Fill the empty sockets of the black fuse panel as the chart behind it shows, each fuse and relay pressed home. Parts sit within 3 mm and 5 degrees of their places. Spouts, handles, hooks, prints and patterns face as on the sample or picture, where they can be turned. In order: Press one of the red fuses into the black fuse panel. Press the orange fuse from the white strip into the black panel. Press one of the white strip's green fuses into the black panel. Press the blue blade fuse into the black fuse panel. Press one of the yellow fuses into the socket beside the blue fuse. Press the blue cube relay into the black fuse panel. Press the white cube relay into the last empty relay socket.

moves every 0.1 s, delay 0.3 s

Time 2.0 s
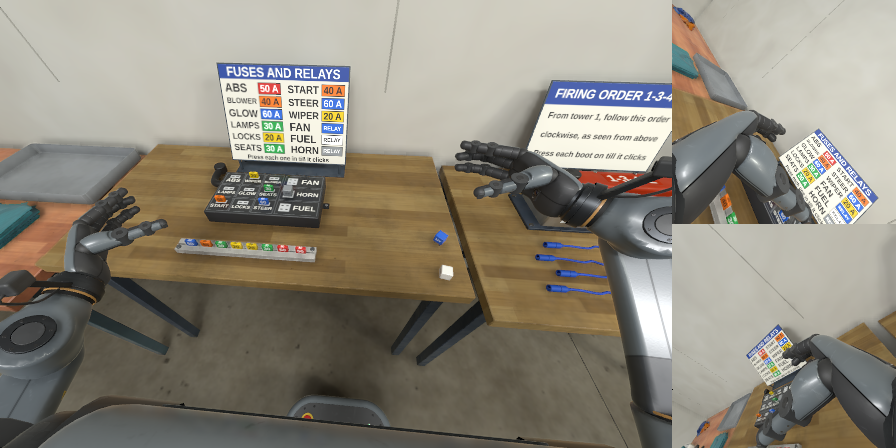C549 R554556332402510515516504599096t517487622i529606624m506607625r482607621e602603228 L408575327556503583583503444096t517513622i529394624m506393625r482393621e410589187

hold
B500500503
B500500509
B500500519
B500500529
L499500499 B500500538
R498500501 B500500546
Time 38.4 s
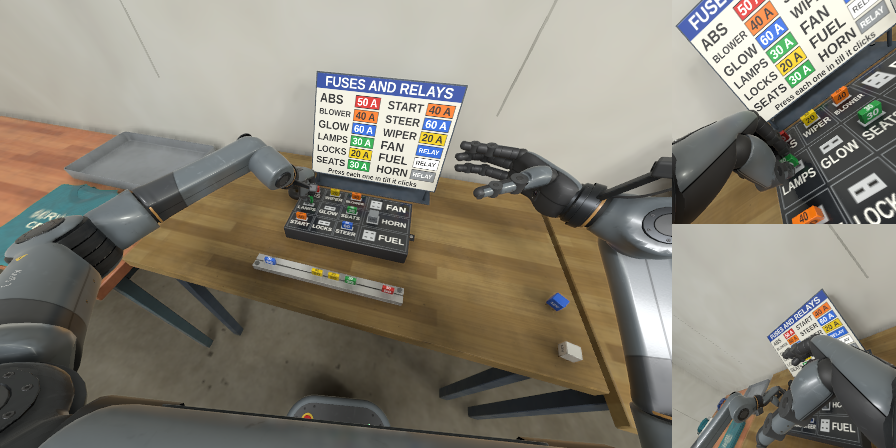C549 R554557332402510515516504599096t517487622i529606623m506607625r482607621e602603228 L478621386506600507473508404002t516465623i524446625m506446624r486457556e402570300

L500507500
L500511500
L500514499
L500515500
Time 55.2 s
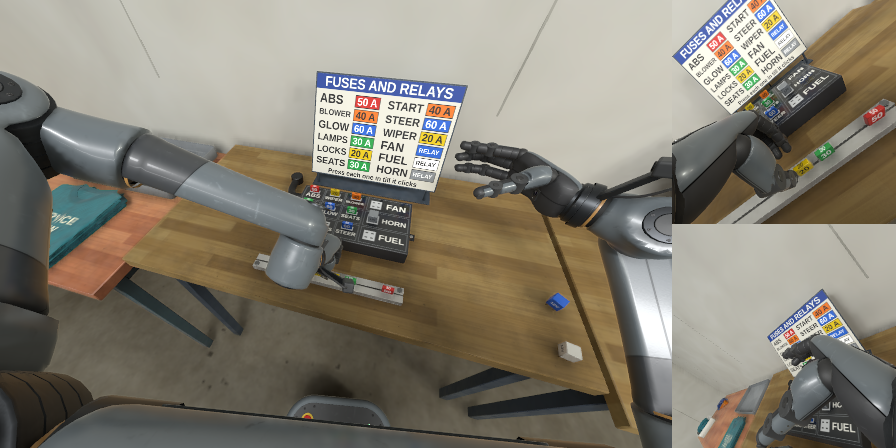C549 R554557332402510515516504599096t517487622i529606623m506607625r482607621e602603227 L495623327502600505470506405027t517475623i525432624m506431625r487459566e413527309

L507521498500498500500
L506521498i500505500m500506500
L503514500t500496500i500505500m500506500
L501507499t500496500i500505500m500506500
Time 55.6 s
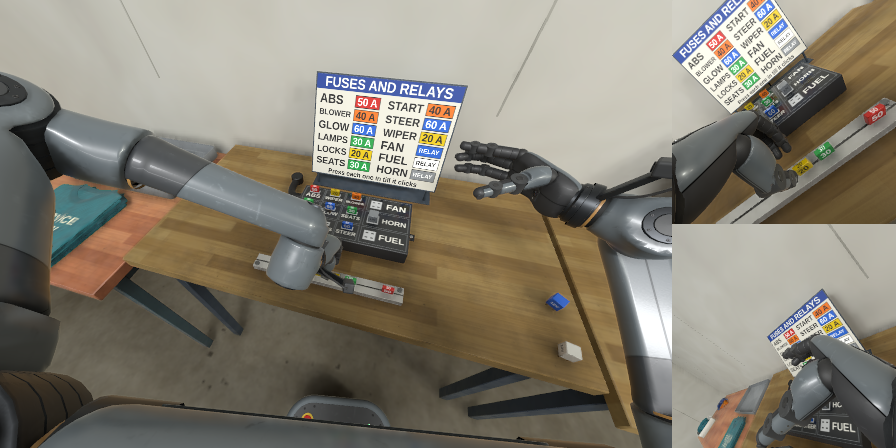C549 R554557332402510515516504599096t517487622i529606623m506607625r482607621e602603228 L496625327502600505471506405025t517474623i525432625m506432625r487459566e414529310

Lt500496500i500505500m500506500
Lt500496500i500505500m500506499
Lt500496500i500505500m500506499
Lt500501500i500505500m500501500
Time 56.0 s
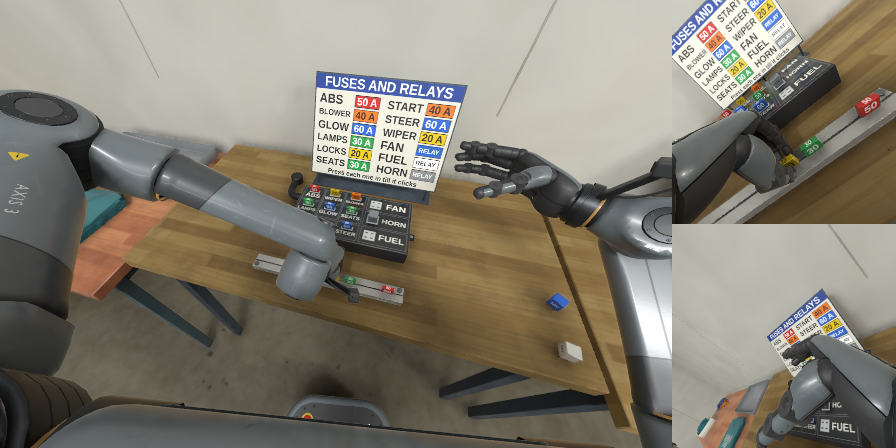C549 R554557332402510515516504599096t517487622i529606623m506607625r482607621e602603227 L498632326502600505472505404012t517468624i525439625m506441625r487459566e417534312

Lt501492498i500504499m500504498
Lt503476490i499510495m500511494r500500498
Lt505462481i499516492m500517490r500500497
L500499500t506460478i498519490m500519488
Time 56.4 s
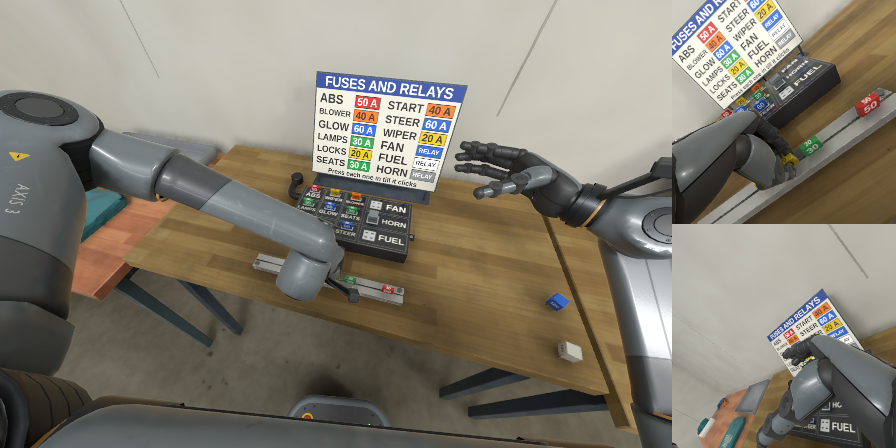C549 R554557332402510515516504599096t517487622i529606623m506607625r482607621e602603227 L498632326502600505472506404006t517467624i524443625m506445625r487459566e417534312

L500494500t506462479i498520490m500520488r500500497
L500487500r500500497
L500479500
L500472502r500500497
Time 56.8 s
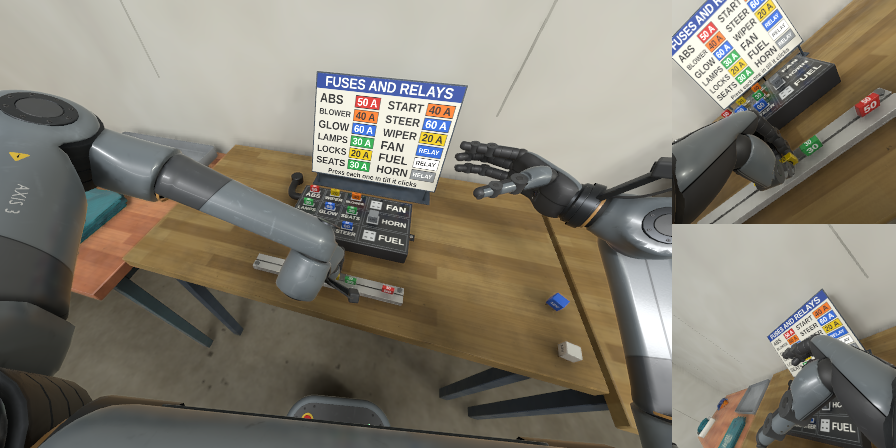C549 R554557332402510515516504599096t517487622i529606623m506607625r482607621e602603228 L498632326502600505472505404002t516463623i524444624m506445625r487459564e417534312

L498469513
L495471524500501499500
L492482536501501498500t506463480r500499498
L490493545502502498500
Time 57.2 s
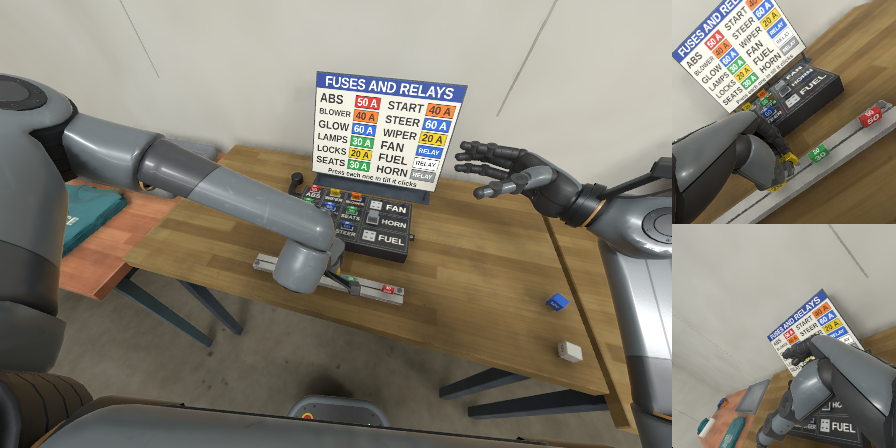C549 R554557332402510515516504599096t517487622i529606623m506607625r482607621e602603228 L498623327502600505472506404002t516463623i524444624m506445625r487459561e415528310

L489499548502502498500
L489500548502502497500r500499499
L490500546502501497500
L490501542502501498500
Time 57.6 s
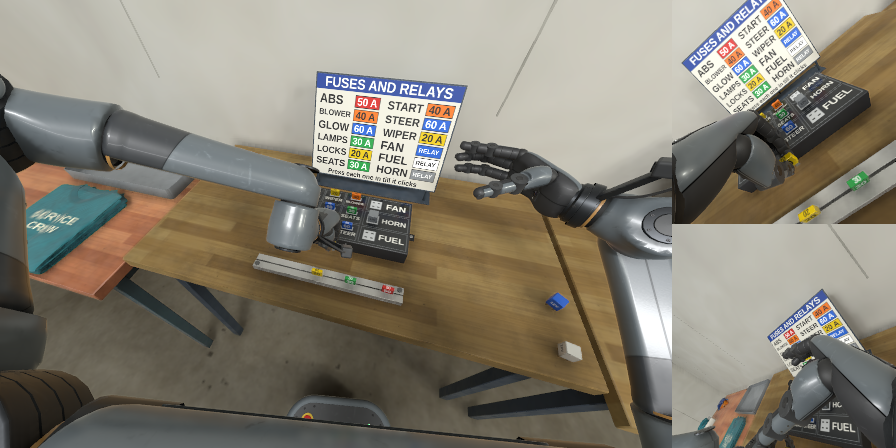C549 R554557332402510515516504599096t517487622i529606623m506607625r482607621e602603228 L495615338504600506470507405002t516463623i524444624m506445625r487459558e409523306

L493506529
L496510516501501499500
L499508507
L500504503
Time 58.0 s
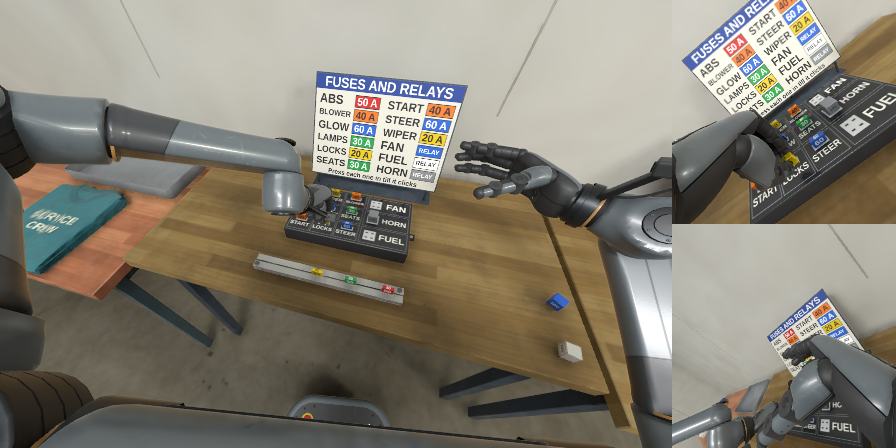C549 R554557332402510515516504599096t517487622i529606623m506607625r482607621e602603228 L491615361508599509468511406002t516463623i524444624m506445625r486458557e407525305

hold
L500500500
hold
hold
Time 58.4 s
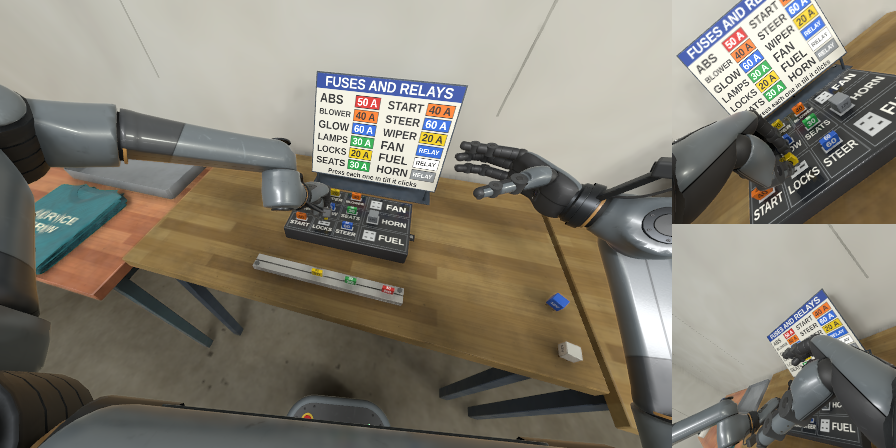C549 R554557332402510515516504599096t517487622i529606623m506607625r482607621e602603227 L490618366508599509467512406002t516463623i524444624m506445625r486458557e408527306

L502502500501500502500e507497503
L503505501502501505500e510498505
L503505501
L502505500
L500505499
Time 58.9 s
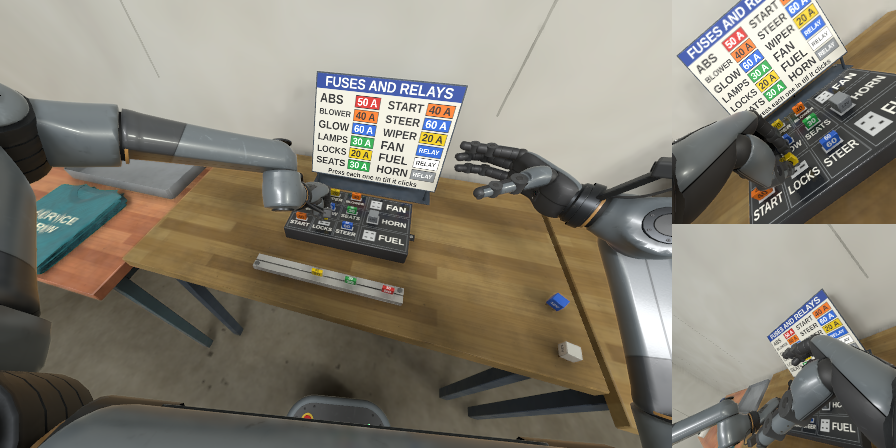C549 R554557332402510515516504599096t517487622i529606623m506607625r482607621e602603228 L490618366508599510467512406002t516463623i524444624m506445625r486458557e409527307

L499505499
L499504500
L500504500
L500504500
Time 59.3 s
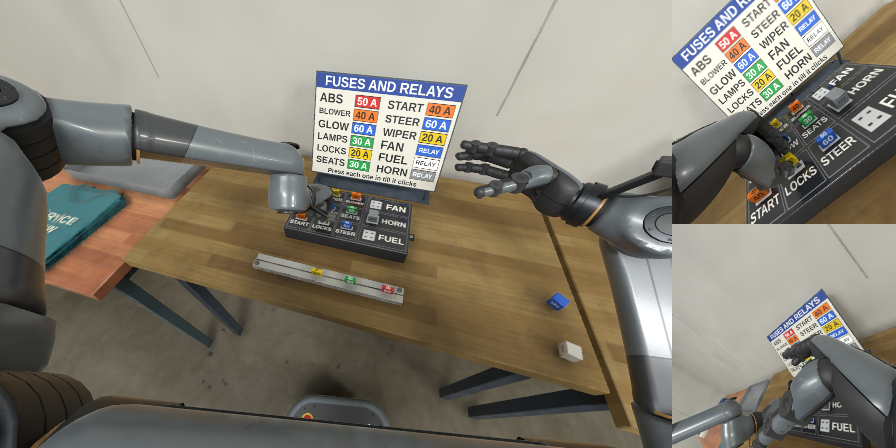C549 R554556332402510515516504599096t517487622i529606623m506607625r482607621e602603228 L491620366504599511466512407002t516463623i524444624m506445625r486458557e411527308

hold
hold
L500507500
L500511500
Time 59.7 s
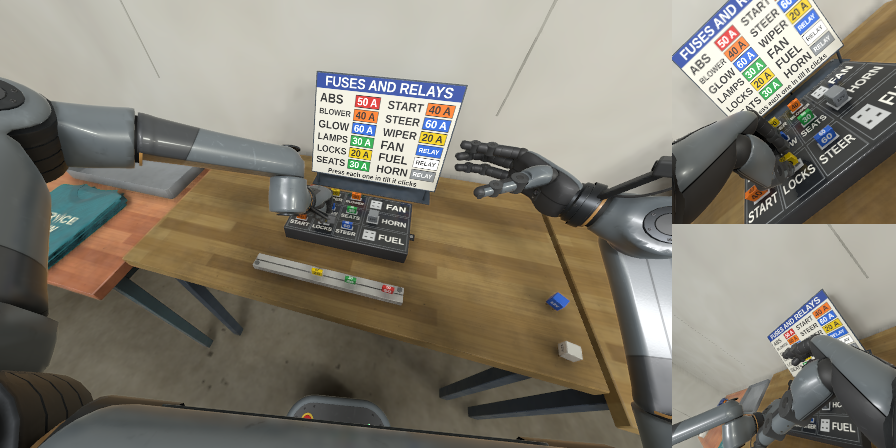C549 R554556332402510515516504599096t517487622i529606623m506607625r482607621e602603228 L491621367504599511466512407002t516463623i524444624m506445625r486458557e411528309

L499513500
L499514500
L499517500
L499520500
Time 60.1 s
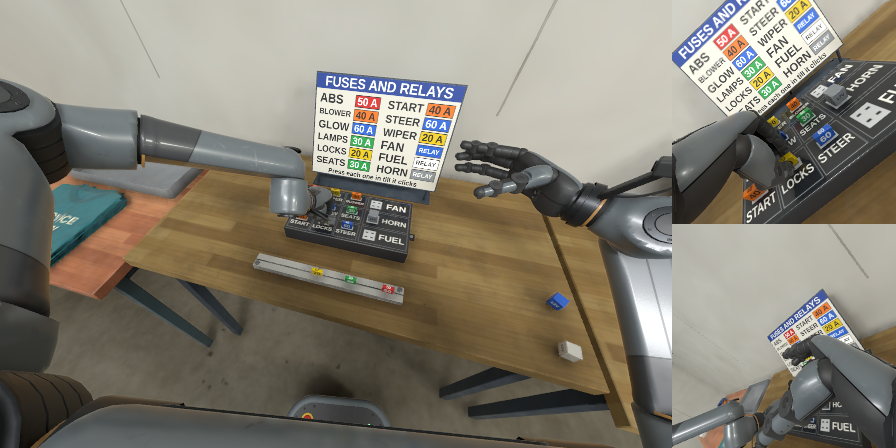C549 R554556332402510515516504599096t517487622i529606623m506607625r482607621e602603228 L491622367504599511466512407002t516463623i524444624m506445625r486458557e412529309

hold
hold
L499513500
L500508500
